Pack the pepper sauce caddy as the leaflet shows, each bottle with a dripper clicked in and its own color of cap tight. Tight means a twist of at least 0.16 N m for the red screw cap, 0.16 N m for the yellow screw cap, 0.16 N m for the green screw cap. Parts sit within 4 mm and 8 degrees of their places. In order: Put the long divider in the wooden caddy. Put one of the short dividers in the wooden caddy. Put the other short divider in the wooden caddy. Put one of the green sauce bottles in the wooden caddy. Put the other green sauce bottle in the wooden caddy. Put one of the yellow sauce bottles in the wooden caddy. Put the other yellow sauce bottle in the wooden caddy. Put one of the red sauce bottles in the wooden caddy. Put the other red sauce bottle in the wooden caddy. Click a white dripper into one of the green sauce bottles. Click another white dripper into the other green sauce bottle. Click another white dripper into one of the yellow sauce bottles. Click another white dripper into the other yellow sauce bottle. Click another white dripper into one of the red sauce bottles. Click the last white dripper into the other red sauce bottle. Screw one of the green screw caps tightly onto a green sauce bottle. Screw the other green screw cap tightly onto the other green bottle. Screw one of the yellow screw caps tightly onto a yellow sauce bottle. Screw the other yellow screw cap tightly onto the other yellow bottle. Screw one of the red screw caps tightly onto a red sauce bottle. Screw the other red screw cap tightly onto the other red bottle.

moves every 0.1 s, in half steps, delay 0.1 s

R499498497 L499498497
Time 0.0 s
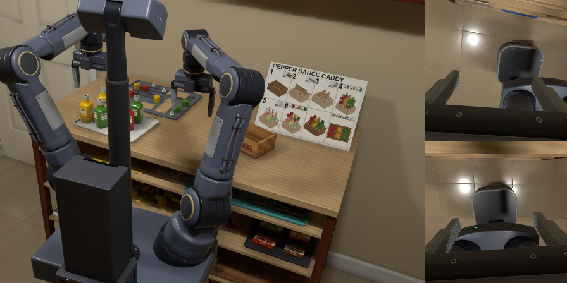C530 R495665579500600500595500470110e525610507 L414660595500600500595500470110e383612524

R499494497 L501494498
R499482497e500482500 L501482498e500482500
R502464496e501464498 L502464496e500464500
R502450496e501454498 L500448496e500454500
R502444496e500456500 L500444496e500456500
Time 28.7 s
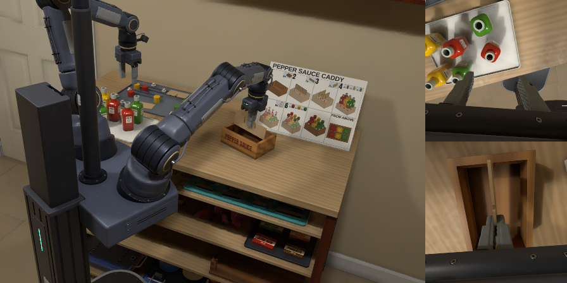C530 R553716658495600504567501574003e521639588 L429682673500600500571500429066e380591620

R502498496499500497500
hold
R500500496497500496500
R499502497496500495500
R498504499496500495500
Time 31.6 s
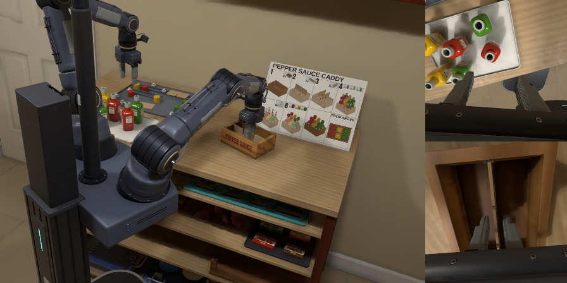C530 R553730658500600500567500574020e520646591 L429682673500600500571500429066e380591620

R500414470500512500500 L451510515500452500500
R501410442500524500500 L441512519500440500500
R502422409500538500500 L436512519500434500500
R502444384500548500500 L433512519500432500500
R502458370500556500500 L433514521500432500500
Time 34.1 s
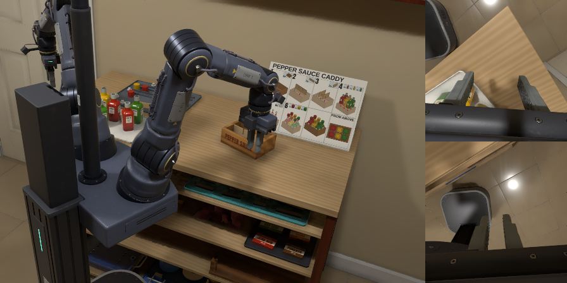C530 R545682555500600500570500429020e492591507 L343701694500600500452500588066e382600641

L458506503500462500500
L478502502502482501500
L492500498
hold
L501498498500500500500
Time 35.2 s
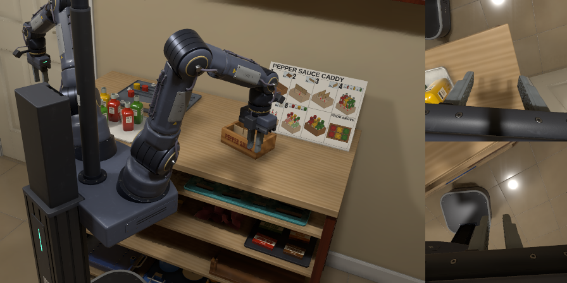C530 R545682554500600500570500429020e492591507 L334703695500600501430500571066e381603647

B494507470
B492509461
B490510453
B488512446
B487514439
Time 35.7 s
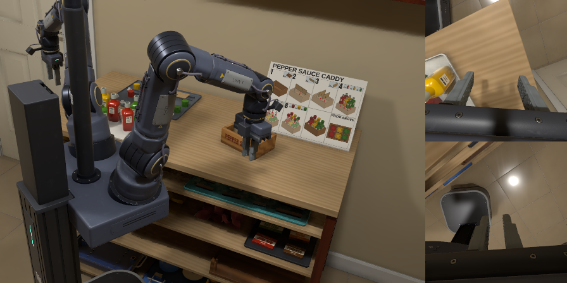C530 R539682541500600500561500421020e481591500 L347703705500600501438500579066e387603651

B486515433
B485516426
B484517423
B483519417
B483519416
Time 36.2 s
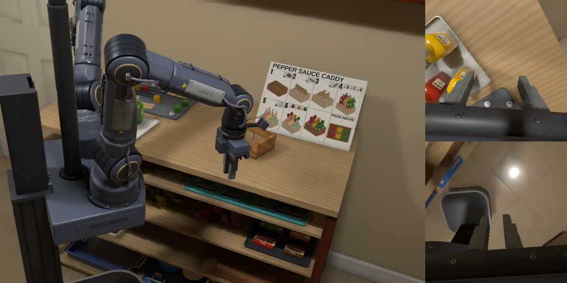C530 R522682514500600500540500408020e455591489 L376703721501600500459500591066e402603659

B482520414
B482520412
B482520413
B482520415
B483519418
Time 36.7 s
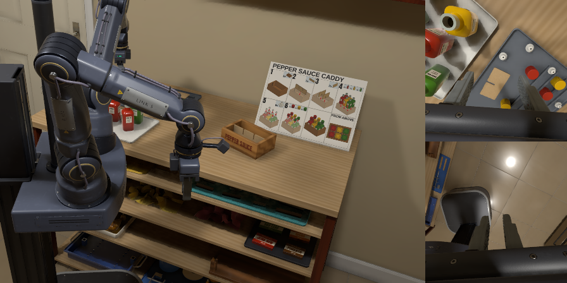C530 R492682488500600500510500401020e421591485 L416703730501600500489500599066e422604663

B484518421
B484517424
B484516427
B486515435
B488513441
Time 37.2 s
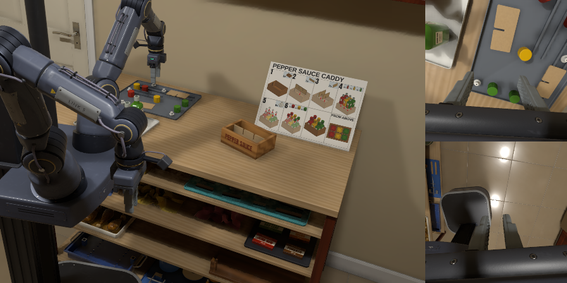C530 R459682474500600500482500402020e389591490 L453703727501600500517500598066e440604661

B489512448
B491510455
B492508463
B494506471
B495504480
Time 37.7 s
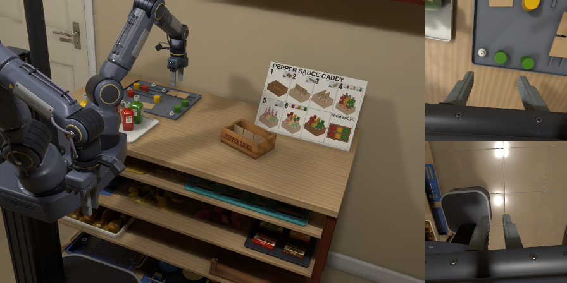C530 R437682470500600500465500406020e371591498 L476703720501600500535500594066e451603657

B498503489
hold
hold
hold
hold
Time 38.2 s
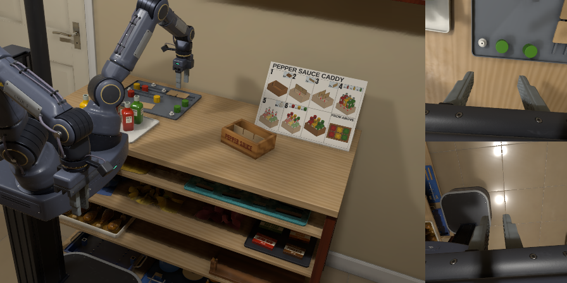C530 R432682469500600500461500408020e368591500 L481703718501600500538500592066e454603656

L491506529
L487514563
L481526596
L478530620
L472534632
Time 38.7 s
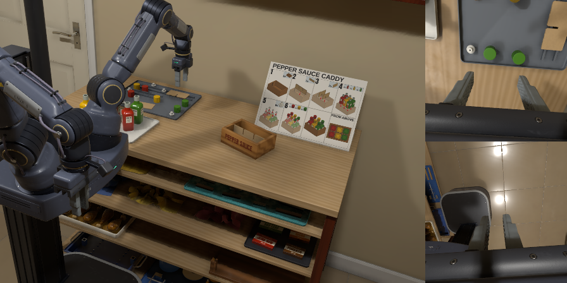C530 R432682469500600500461500408020e368591500 L479705729500600500538500592066e458610663

L470534631
L470534622
L474532610
L478540581
L488552541
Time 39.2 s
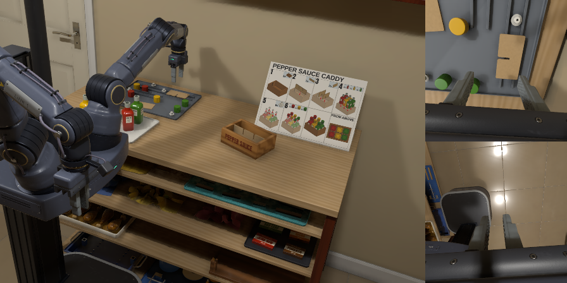C530 R432682469500600500461500408020e368591500 L472714761500600499538501592066e457638687

L496544512
L501520503
hold
hold
hold
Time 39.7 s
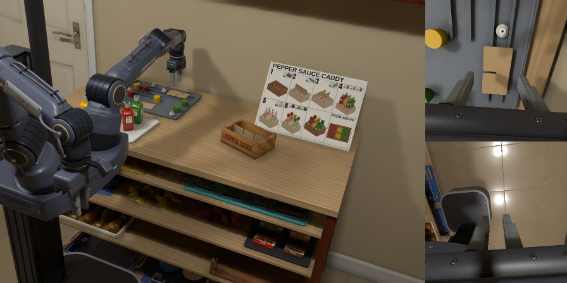C530 R432682469500600500461500408020e368591500 L471723767501600500538500592066e455648692

L498498499500498500500
L498502499
L498520499
L501538498
L501550498
L501550498
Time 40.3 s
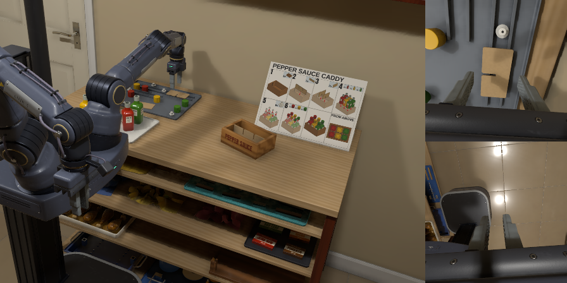C530 R432682469500600500461500408020e368591500 L471727767501600500537500593066e455650692

L498546499
L498538499
L498520499
hold
hold
